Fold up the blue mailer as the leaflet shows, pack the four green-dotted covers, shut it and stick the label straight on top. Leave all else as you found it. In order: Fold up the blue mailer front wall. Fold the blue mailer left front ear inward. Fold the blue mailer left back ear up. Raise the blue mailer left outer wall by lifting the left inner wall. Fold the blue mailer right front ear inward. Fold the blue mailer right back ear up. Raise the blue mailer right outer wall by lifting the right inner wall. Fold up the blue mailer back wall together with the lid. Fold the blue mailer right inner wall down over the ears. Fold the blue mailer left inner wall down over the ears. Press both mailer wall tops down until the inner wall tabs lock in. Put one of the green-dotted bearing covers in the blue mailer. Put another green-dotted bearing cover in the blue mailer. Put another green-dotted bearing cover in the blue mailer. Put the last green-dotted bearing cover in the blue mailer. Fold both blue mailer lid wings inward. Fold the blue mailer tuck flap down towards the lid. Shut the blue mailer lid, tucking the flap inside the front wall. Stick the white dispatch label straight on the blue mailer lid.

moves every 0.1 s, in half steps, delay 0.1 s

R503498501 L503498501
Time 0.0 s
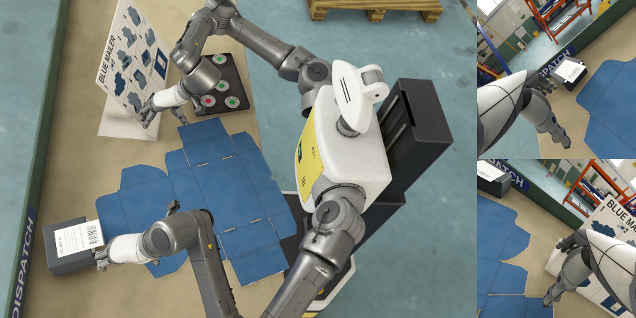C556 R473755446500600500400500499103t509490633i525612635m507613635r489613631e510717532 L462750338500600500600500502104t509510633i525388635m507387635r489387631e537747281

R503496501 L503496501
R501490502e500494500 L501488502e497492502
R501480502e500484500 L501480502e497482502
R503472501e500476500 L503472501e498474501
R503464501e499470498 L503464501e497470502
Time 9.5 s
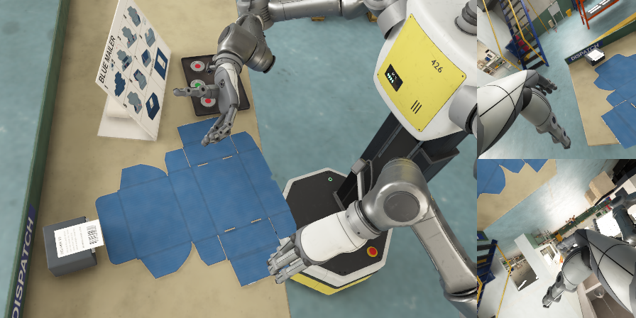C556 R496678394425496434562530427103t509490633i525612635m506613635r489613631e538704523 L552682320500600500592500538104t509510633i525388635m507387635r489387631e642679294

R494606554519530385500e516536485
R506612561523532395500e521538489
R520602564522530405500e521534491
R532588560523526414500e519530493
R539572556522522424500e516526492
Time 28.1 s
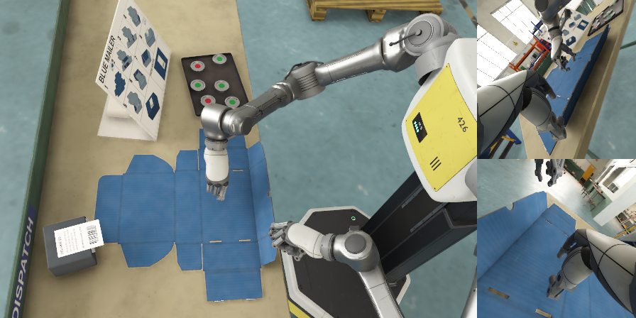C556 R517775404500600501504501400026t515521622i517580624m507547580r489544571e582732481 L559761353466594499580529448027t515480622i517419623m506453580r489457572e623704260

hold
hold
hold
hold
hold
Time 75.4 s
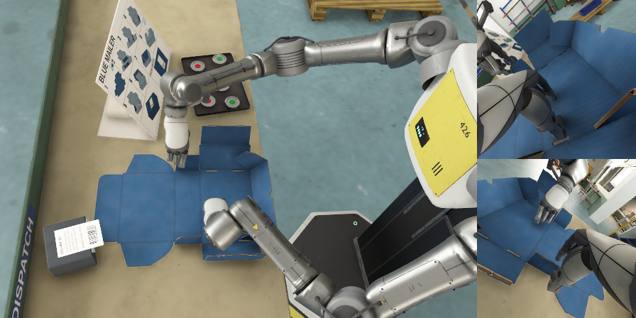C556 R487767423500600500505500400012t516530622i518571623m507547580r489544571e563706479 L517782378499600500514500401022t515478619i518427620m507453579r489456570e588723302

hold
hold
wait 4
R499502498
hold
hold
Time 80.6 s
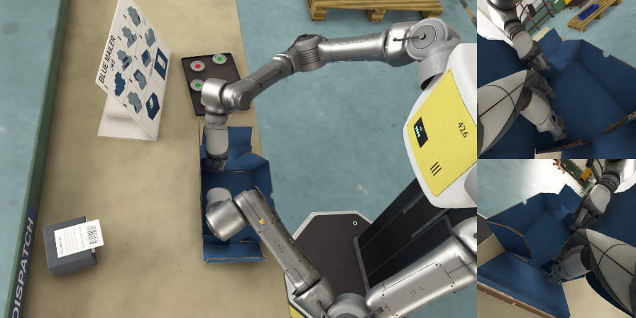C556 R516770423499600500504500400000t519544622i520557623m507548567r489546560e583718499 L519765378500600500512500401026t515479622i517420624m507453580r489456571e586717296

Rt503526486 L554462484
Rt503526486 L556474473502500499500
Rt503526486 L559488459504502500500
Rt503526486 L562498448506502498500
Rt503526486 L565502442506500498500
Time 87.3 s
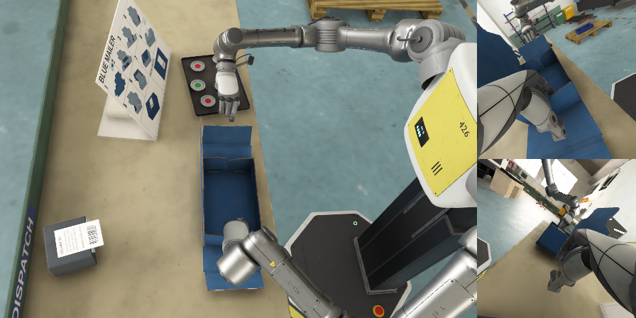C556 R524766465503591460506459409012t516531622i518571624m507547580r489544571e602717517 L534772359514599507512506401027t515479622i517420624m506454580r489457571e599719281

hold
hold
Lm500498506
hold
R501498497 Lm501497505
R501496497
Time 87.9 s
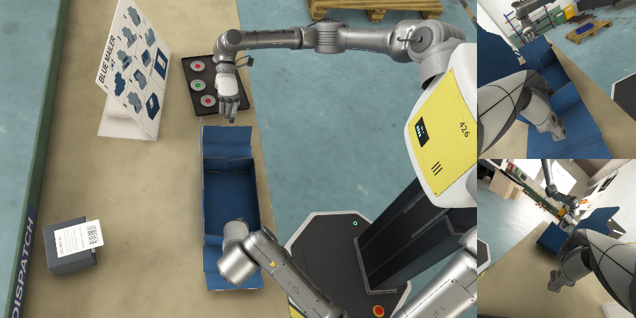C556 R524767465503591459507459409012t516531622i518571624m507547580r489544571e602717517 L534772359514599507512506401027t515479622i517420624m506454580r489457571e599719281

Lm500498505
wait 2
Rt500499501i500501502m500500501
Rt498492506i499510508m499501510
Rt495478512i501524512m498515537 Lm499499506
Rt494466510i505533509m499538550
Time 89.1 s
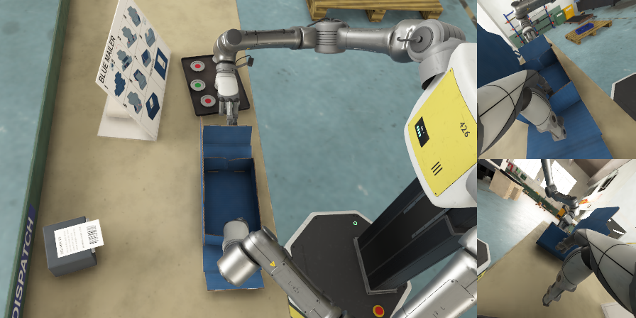C556 R524767464503591459507459409103t509491633i525611635m507611635r489544571e602717517 L534772359514599507512506401027t515479622i517420624m507453580r489457571e599719281

R501500490497500499500t501504501i500498501m500495500
R499500477493500500500t501508501i500493501m500491500e493504490 Lm500500506
R499498465488500500500t502510501i500490501m500489500e494508487
R500496460486500500500t502510500i500490500m500489500
R503496457484500498500t501508500i500491500m500489500
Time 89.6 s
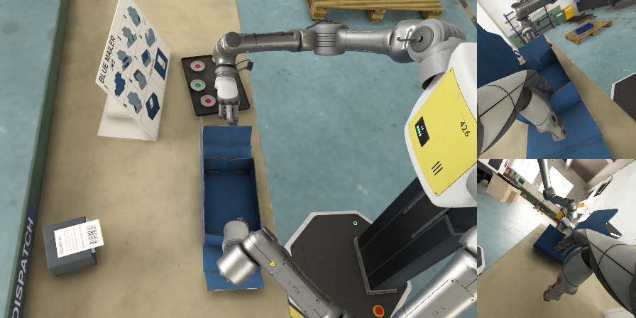C556 R524767459503588453507453412086t510500634i526603636m507602635r489544571e601718515 L534772359514599507512506401026t515479622i517420624m507454580r489457571e599719281

R504494459486500500500t501508500i500490500m500490500
R503494457484500501500t501509500i500491500m500490500
R502492458482500502500t501508500i500491500m500490500
R502490456479500501500t501508500i500491500m500490500 Lr500499501
R502486451478500502500t501509500i500490500m500489500 Lm499498506
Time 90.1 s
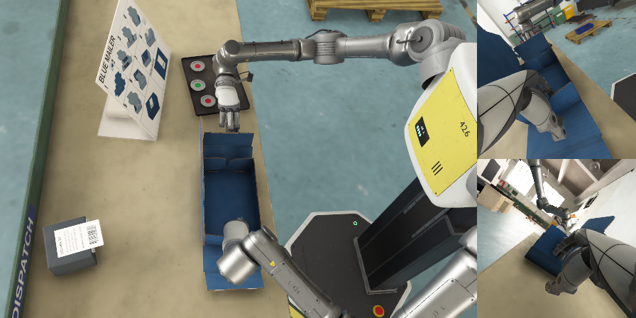C556 R525765448503580440507440420056t512513634i525587636m507584635r489544571e601723510 L534772359514599507512506401026t515479622i517420624m507454580r489457571e599719281

R503484446476498504500t502509500i500490500m500495500
R503484446474498505500t502510500m500495500
R503488446479500504500t501505500i500494500m500496500 Lr500500502
R501492447489500505500t500508498i500495498m500493498
R501498447502500506500t502521494i499488497m500488496r500500497e496508486 Lm500498505
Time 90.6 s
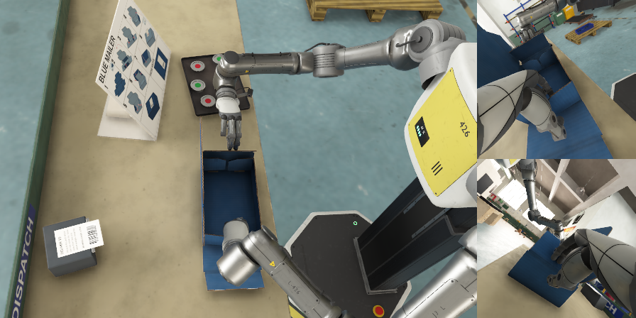C556 R525760433501566425510425434031t514526634i525573636m507574635r489544571e602730502 L534772359514599507512506401027t515479622i517420624m506454580r489456571e599719281

R503506446513502509500t503530489i498485495m499485494 Lr500500502
R504512450520502509500t501521493i499489497m499490497r500500497
R503518460525504510500t497484505i501509503m500510504r500500503
R503524467528504510500t496478507i501512504m501514505 Lm500499505
R502528477528504510500t496477506i501512503m501514505
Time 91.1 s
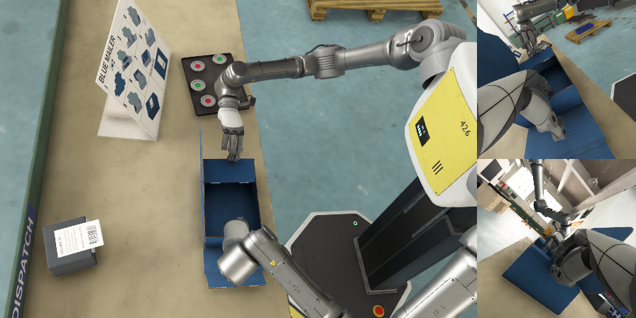C556 R525762423494577436514437423013t517539631i525569635m506568633r489544570e602731502 L534772359514599507512506401027t515479622i517420624m507453580r489457571e598719281

R501522487531506511500t498486502i501506501r500500501
R503520493534506512500t500497500i500501500 Lr500500503
R504518495532506513500t501505499i500497500
R501516494532506513500i500495500m500498500
R502514496528508510500t501505499i500494499m500497499
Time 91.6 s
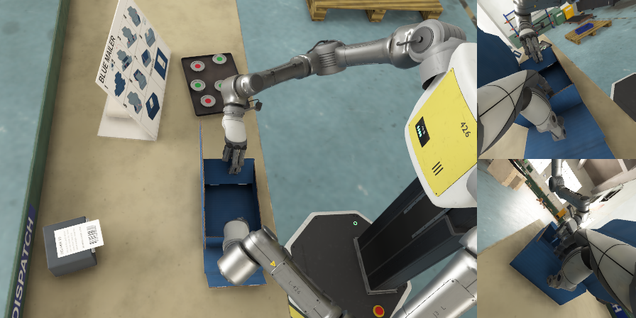C556 R526767420483590459515462409037t514525634i526579637m507578637r489544572e602729505 L534772359514599507512506401027t515479622i517420624m507453580r489457572e598719281

R502512496527508509500t500502500i500493499m500496499 Lm500500505
R502514499527506509500t500501500i499493499 Lr500499501
R502512499524506508500i499494499
R501510502522508508500i499495499
R502508503522508508500
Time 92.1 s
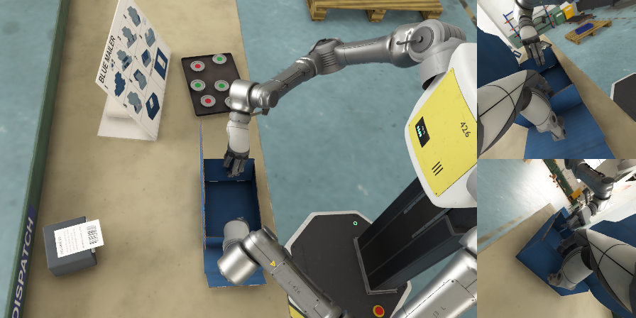C556 R526770420474595482512485402029t515528634i526573636m507573636r489544572e601728506 L534772359514599507511506401027t515479622i517420624m507454579r489456571e598719281

R500506504518504505500i500496499 L505520497
R499504503508502502500
hold
Lm499499506
Lr501500501
L505512497
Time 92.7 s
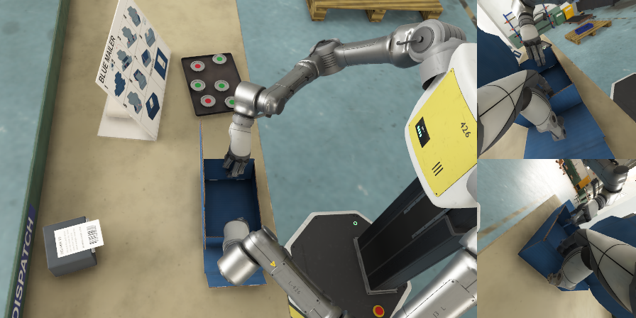C556 R526770421471595492509494401029t515528634i526573635m507573636r489544572e601728505 L534772359514599507511506401027t515479622i517420624m507454579r489456571e598719281

L505496497
L504472500r500500501
Ri499496500 L503440501
L500424493499500503500m500500499r499500499
Rt500501500 L496432483501500509500m501500497
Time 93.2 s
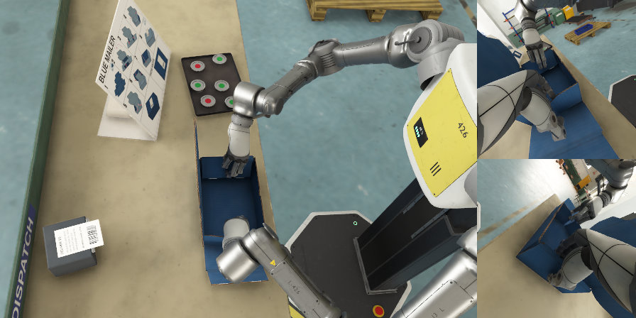C556 R525771421471595492509495401028t515528634i526571635m507573636r489544572e601728505 L534766358516598506512504401027t515479622i517419624m506453585r490457572e597717279

Ri500499500 L490448470503498512500m501500496
L485464458504498517500
Rt500502500 L488478444503500519500m500500498
Rt500503500i500500499 L496488431504500517500
Ri500501500 L506496417507500510500
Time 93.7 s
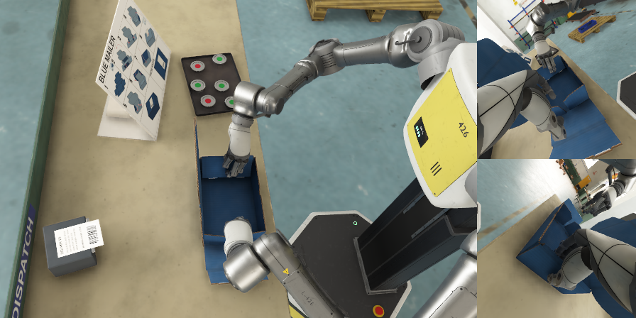C556 R525771421471595492509495401028t515527634i525570635m507573636r489544572e602728506 L531754349503600508512508401027t515479622i517420624m507453581r489456571e601711271

L514504403507502503500
L518508395506502501500
L520510394506502501500
Rt501504500 L520512402504504500500
Rt501504499i501500500 L518512417504504500500
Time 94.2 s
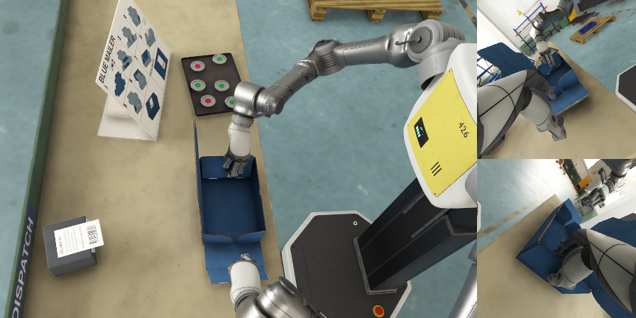C556 R525771421471595492509495401029t515527635i525572636m507573636r489544572e602728506 L533754323498599514510514402027t515479622i517420624m507453580r489456571e615707259

L512518437504502500500
L510530456
Ri500499499 L507544474
Rt501504499 L506562487497500499500
L503566493
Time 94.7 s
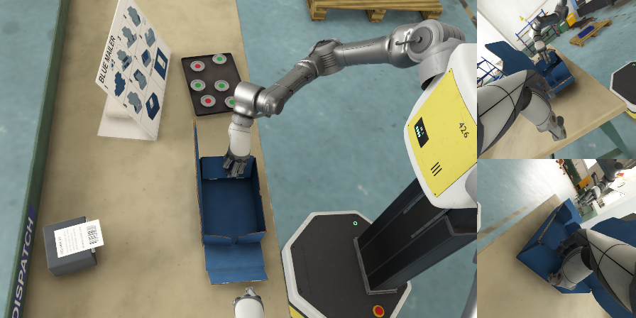C556 R525771421471595492509495401029t515528634i526573635m507573636r489544572e601728505 L536762308498598518508518402027t515479622i517420624m507453580r489456571e621707256

Ri499498500 L502552496
L501530497
Ri499497500 L503512501
hold
hold
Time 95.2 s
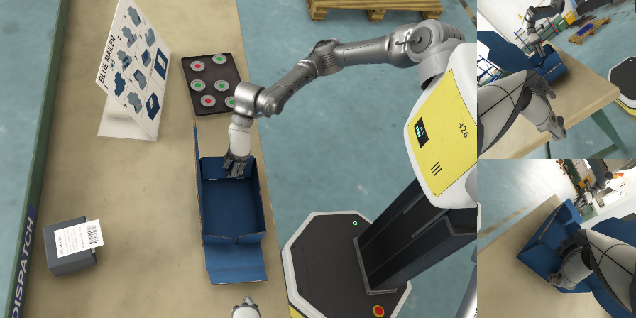C556 R525771421471595492509495401028t515529634i525574635m507573636r489544572e602728505 L537774306499599517508517402027t515479622i517420624m507453580r489456571e620712259

Ri500497500
hold
hold
Ri500497499 L501496502
Rt500503500
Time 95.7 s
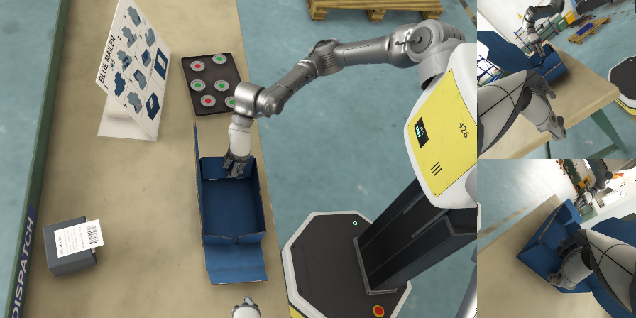C556 R525771421471595492509495401028t515529634i526573636m507573636r489544572e601728505 L537774306498599517508517402027t515479622i517420624m507453580r489456571e620712259

Ri500497499
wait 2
Ri499496499 Lt500500501i500498501m500500501
Lt499505506i501491507m499499512
Lt496516512i504480512m498485537
Lt495525510i504474509m499461549
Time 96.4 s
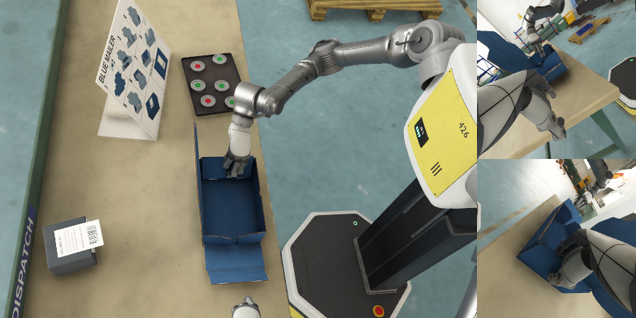C556 R525771421471595492509495401028t515529634i525573635m507573636r489544572e601728505 L537773306498599517508517402034t514483626i517412629m506453589r489456571e620712259

Lt496523504i507481503m501439538
Li506492499m502451516
Lt499506498i504497499m501473502
hold
Rt501503499
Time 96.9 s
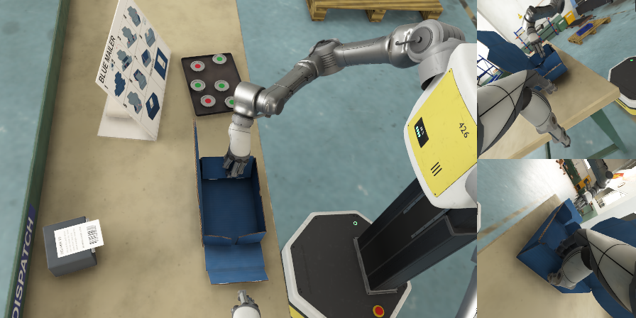C556 R525771421471595492509495401028t515529634i525573635m507573636r489544572e601728505 L537773306498599517508517402103t509509633i525391636m507389635r489456571e620712259

L505492516506498501500t501495501i501500500m500505500
L513482542518496502500t501491501i501503499m500508500
L513476561527496502500t502489501i500506499m500511500
L504476569530498502500t502489500i500507499m500510500
L496480574534500504500t502490500i500508500m500510500
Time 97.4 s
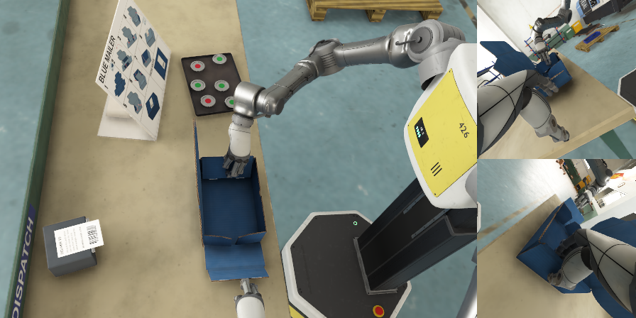C556 R525771421471595492509495401028t515528634i525573635m507573636r489544572e601728505 L538770316497595530510530405085t510499634i525397636m506398635r489456571e623715260

Ri500496500 L492482576535500506500t502490500i500509500m500510500
L493482578534500504500t502490500i500510500m500511500
L494482575532500505500t502489500i500510500m500511500e490536540
L494484573531500508500t502490500i500511500m501510500e490534540
L494484564529500508500t501491500i500511500m501510500
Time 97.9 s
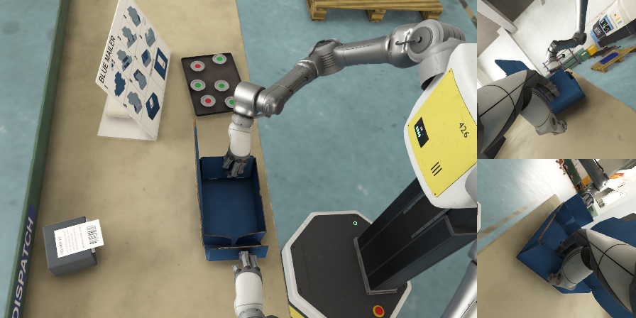C556 R525771421471595492509495401028t515528634i526572636m507573636r489544572e601728505 L536764337492581558508558419053t513483634i526412636m506416635r489456571e622725269

Ri500497499 L494484556529500508500t501491500i500510500m500510500
L494484554524500508500t501493500i500505500m500505500
L493488552517500508500t500498500i500505500m500504500
L495492551507500507500t500501500i500501500m500501500
Ri499498499 L494498549497500507500t500493498i499505499m500505498r500500499
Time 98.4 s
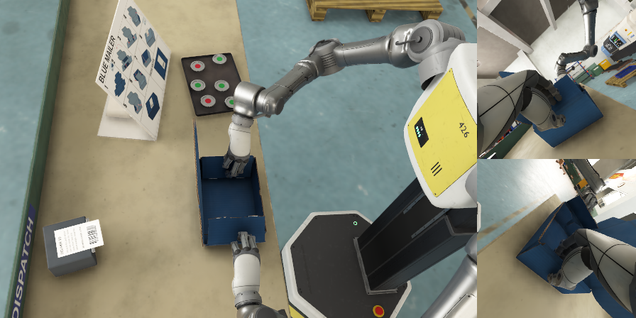C556 R525771421471595492509495401028t515528634i526572635m507573636r489544572e601728505 L533760353487567574503574433031t515473634i526426635m507427635r489456571e621733280

L495506551487500506500t502481495i499510498m499510497r500500497
L495512548478498507500t503472491i498514496m499514495r500500497
L496514538473496506500t501481494m500509497r500500497
L499518524472496504500t497515504i501494501m501492503r500500503e486484485
Rt501508499i500499500 L501522516470496505500t496520505i502492502m500490503
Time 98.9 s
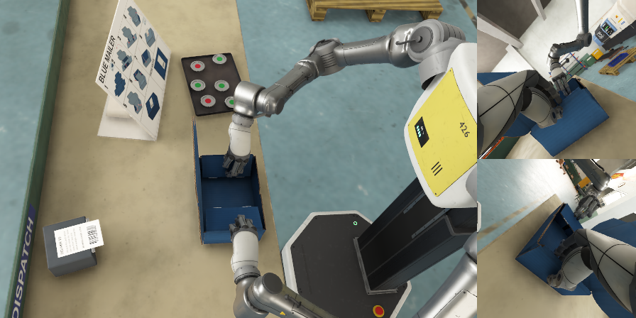C556 R525771422471595493509495401032t514524635i525571635m507573636r489544572e601728505 L532762363483577562500563422006t518455629i524433633m507434633r489456568e618733282

Rt501507499i500501500m500499499 L501526513468494506500t496522506i502492503m500490504r500500503
Rt501510498i500499500m500496499r500500499 L502524506466494506500t499508502
Rt501513497i500496499m500494498r500500497 L505524504466494506500t500498500i500504501
Rt502517496i500494499m500494498 L505528504466494506500t501495499i500508499m500504500
Rt501516497r500500497 L505536504466492503500i499511498m500506499
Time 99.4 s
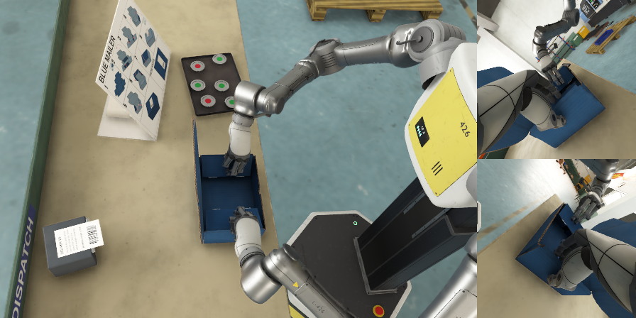C556 R525771422471595493509495400028t514525634i525571635m507569634r489544570e601728506 L531764366475589539501540408040t514474635i526417637m507420637r489457571e615728278

Rt501514497i499497499m500499500r500500497 L504542502465492501500i499514498m500508499
Rt501511498i500499500m500501501r500500497 L503548498465494501500t500499500i499516498m501509500
Rt501509498i500501500m500502501r500500497 L503552493464494499500i500518498m501509501
Rt500507499r500501497 L502558489463492498500t501493498i500510498m501503499r500500499
Rt500505499i500501500m500502500 L502564484465490497500t501492498i500507499r500500498
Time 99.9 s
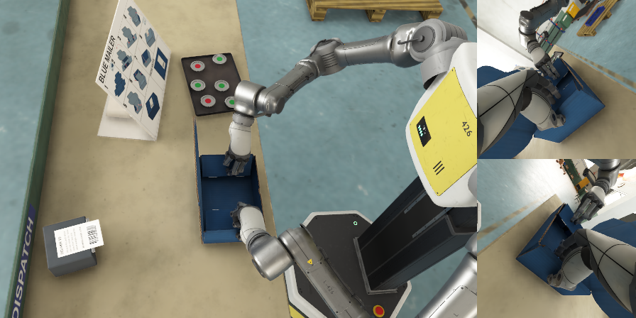C556 R526771422471595492509495401028t514526634i525571635m507569634r489544565e601728505 L532762367469593519505521402036t515472635i526418636m506424636r489457571e612727278

R496502498t500505499r500501500 L496502498502500499500t500493498r500500497
Rt500505499r500500501 Lt500494499
Rt500504499r500500502 L494502499t500494499i500507499m500501500
Lt501492498i500502499
Lt500493498
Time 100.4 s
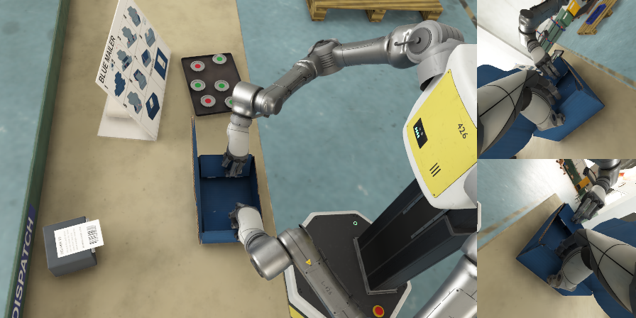C556 R525772422471596493509495401030t514525634i525572635m507570634r489545565e601728506 L530763367470593519506522403031t515470634i526421635m507425634r489457568e612727278

Rt501509499i500497500m500499500 Lt500493499i500502500
Rt501514497i499495499m500496499 Lt500494499
R502498496t502519496i499492498m499494498r500500498 L502500499501502497500t500496499
R507496496t501517496i499493498m499496498r500501497 L501502497509508492500t500498500i500500499
R510496493t501514497i500496499m500498499 L497502495518512488500t500500499i500499500
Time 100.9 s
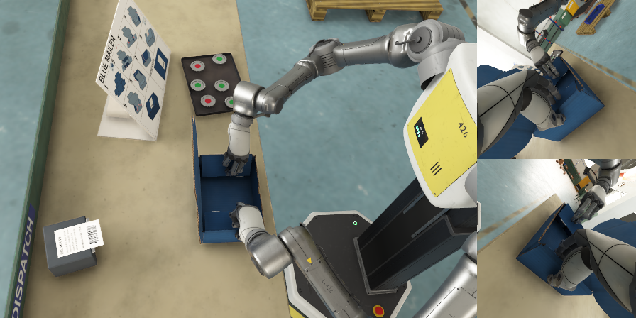C556 R525771422471595493509495401027t515526634i525570635m507568634r489545564e601728506 L531763367471594519505522402032t515471634i526421635m507425634r489457568e612727278

R508496495t501510498i500499499m500501500r500501497 L497500495524510489500i500498500m500499500
Rt500508499i500499500m500502501 L500500496526506493500t500499499i500498500m500498500
Rt500507499i500499500r500500499 L502502496526504495500t500498500i500498500m500498500
Rt500507499r500500501 L502502496527504497500t500501500i500496500m500496500
Rt500506499i500499500r500499502 L502502496527506497500t499507500i500492500m500491500r500500501
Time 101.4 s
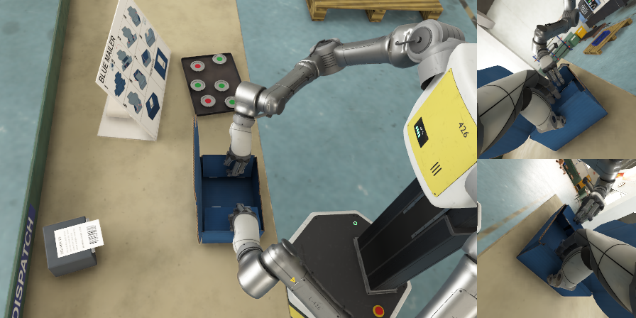C556 R526771422471595493509495400029t514525635i525571635m506569634r489546561e602728506 L531762367479589541500542409039t514475634i526418635m507423634r489457568e612726277

Rt500505499m500501500r500499503 L502502496527506494500t498513500i500489500m500486501r500500502
Rt500504499i501500500r500499503 L501500494527504494500t498513500m500487501r500500502
Rm500502501r500499503 L501500494524502496500i500495500m500491501r500500502
Rr500499503 L502500496513502499500t500501500m500499500
Rt500505499i499497499m500499500 Lt500498500m500504500
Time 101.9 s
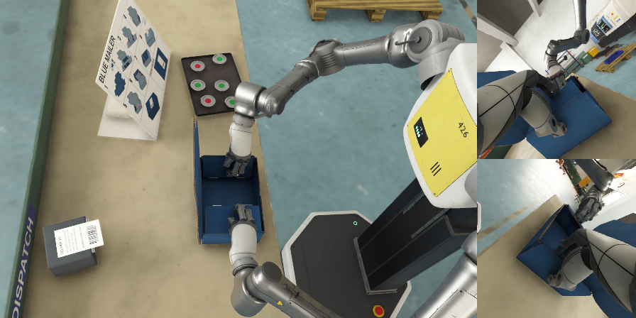C556 R526771421471595492509495401030t514526634i526573635m506571635r489544566e602728506 L531762367484577561499562421068t512490634i525406635m507406635r489457571e614730281

Rt500506499i499496499r500500499 L502498499500500500500m500505500
Rt500507499r500501498 Lm500504500
Rt500508499m500498499r500501497 Li500504500
Rt500507499r500501497 Lt500492500i500505501m500503500
R503498501t500506499m500499500 Lt500492500r500500498
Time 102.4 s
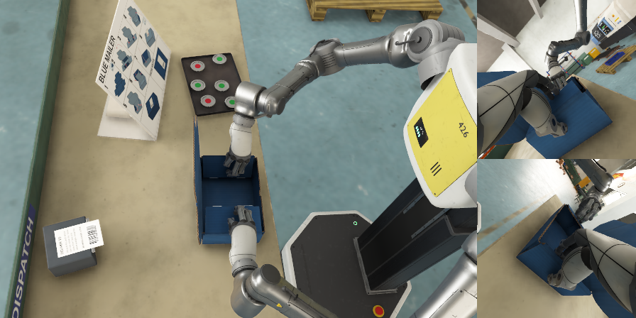C556 R526771421471595492509495401028t515527634i526572635m506570635r489545564e602728506 L531762366484577562499562422064t512489634i525408635m507410635r489457571e615731281

Rt500505499i500498499m500501500 Lt500492500i500503500m500503500r500500497
Rt500504499r500500501 Lt500494499i500504499m500503499
Rt500503499i500499500m500501500r500499502 Lt500494499m500503499r500499498
Rt500504499i499497500r500499503 Lt500494500i500504500m500504500r500499498
Rt500509498i499494499m500497499r500500501 Lt500494499r500499498
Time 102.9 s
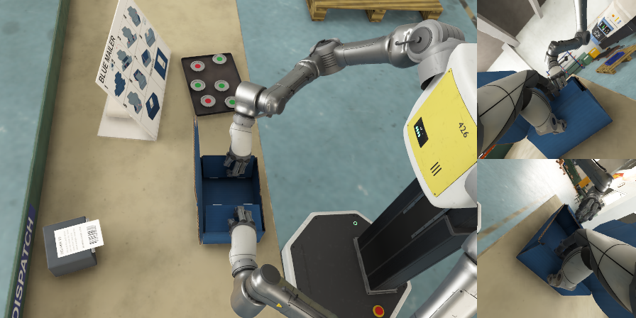C556 R526771421471595492509495401029t515526634i526573635m506571635r489545564e602728506 L531762366484577562499562422053t513482634i526412635m507414634r489456568e615731281

Rt501512498i499493499m500496499r500501498 Lt500494499i500503500m500503500r500499497
Rt501511498 Lt500495500
Rt501511498r500501497 Lt499496500
Rt500508499i500497499m500499500 Lt499498500m500501500
Rt500505499i500499499m500501500 L501502502496500500500t499493499i500502500m500502500r500501501
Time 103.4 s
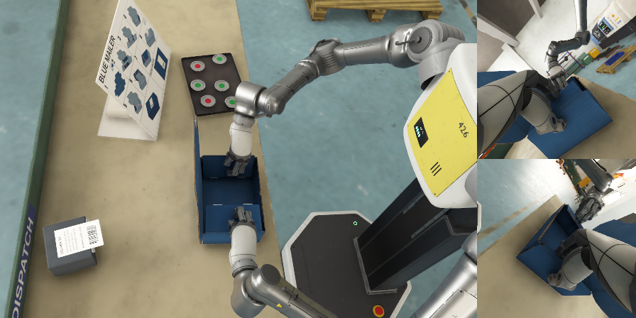C556 R526771422471595492509495401027t515527634i525571635m506569634r489546562e602728506 L531762366484577562499562422049t513481634i526415635m507417635r489455565e615731281

Rt500504499r500499502 L499510503488502503500t499493499r500501502
Ri500499500m500502501r500499503 L499516503482502505500t499493499i500503500m500503500r500501502
Rt500504499i500499500r500499504 L501518502477498505500t499495500i500503500m500504500r500500502
Rt500506499i500497499m500499500 L501516502474496507500t498497500m500504499
Rt500506499m500499499 L502514503474494507500t498496500i500504500m500504499r500500501
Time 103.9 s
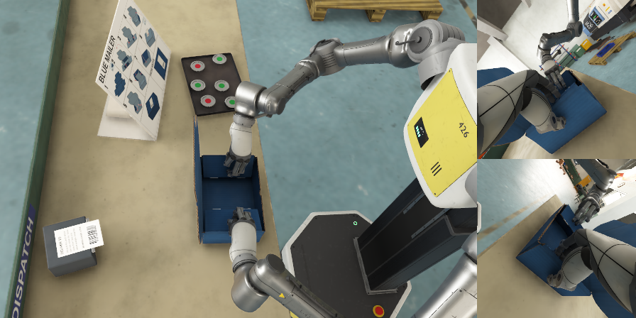C556 R526771421471595492509495401030t514525634i526572635m507571635r489545565e602728506 L530765366481585549497550413042t514476634i526416635m507419635r489456567e613729279

Rt500506499 L504512502474494505500t498496500i500505500m500504500
Rt501508499i499497500m500499500r500500499 L504510502474494505500t498496499m500503500
Rt501511498i499495499m500498499r500501497 L504510502474494505500t497496499i500504500m500502500
Rt501512498m500497499 L502510503477494505500t497496499i500504500m500503500
Rt500509498i500496499m500498499r500501497 L502508503477494505500t497497500m500502500
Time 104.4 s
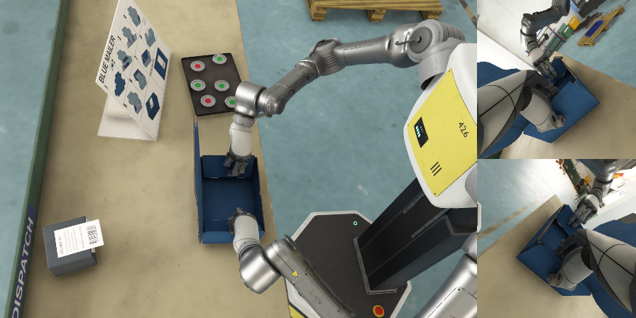C556 R526771422471595492509495401027t515527634i525572635m506569634r489545564e602728506 L530769366475593527500528404034t515472633i526421635m507424634r489456568e611726277

Rt500506499i500497500m500500501 L504508502476494504500t497496500m500502500
Rt500505499i500498499r499500500 L504508500476494504500t497495499i500503500m500502500
Rt500504499i500499499m500501500r500499502 L503508498477494505500t497493498i500504499m500504499r500500499
Rt500503500i500499500m500501500r500499503 L503506498483496504500t496493498i499505499m500504499
Ri500499500m500501500r500499503 L503502498491498501500t496493498i499505499m500504499
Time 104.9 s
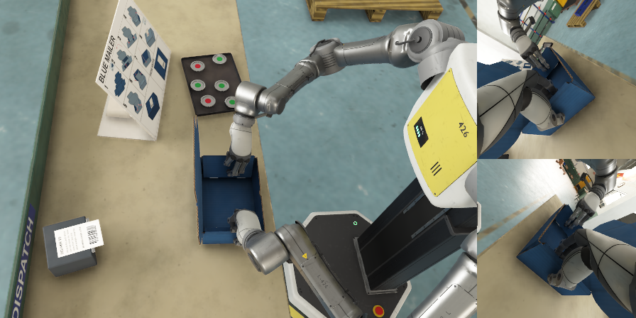C556 R526771421471595492509495401028t515527634i526573635m507570635r489545563e602728506 L530771365471595506505508400027t516469633i526424635m507427634r489456567e609726279

Rt500505499i499496499m500499500r500499503 Lt495492498m500504499r500500499
Rt500504499i500498500 Lt495491498i500505499m500505499
Rt500503499m501500500 Lt495490498i500506499m500506499r500500499
Rt500502499m500501500 Lt495489497i500507499r500499499
Rr500500501 Lt495487496i499507499m500507498r500499498
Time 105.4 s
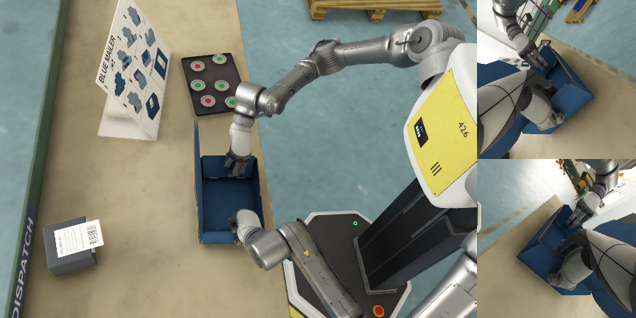C556 R526771421471595492509495401028t515527634i526573636m507570635r489544567e602728506 L531771365470595503506505400024t516467633i526426635m507428634r489456566e609727280

Rt500502500i500499500 Lt495486496i499508499m500508498r500499498
Rt500504500i499497499m500499500r500500501 Lt494486496i499507499r500499497
Rt500506499i499495498m500498499r500500499 Lt494491497i500505499m500505498r500499497
Rt500505499i500497499m500498500r500501497 Lt495494498i500503499m500504498
Rt500509498i500494499m500497499 Lt495491498i499504499m500505498
